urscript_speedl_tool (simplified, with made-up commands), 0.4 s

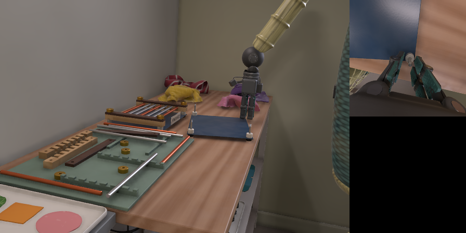R 316 331 1418, 0 100 0, 33 1 95, 28. Base. Camera 366, 1 24 97, 100 -5 0

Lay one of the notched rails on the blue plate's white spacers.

speedl(in_tool([0.000, 0.001, -0.019, 0.00, 0.00, 0.00]), a=5)
rq_move(182)
set_base([0.000, 0.000, 0.000])
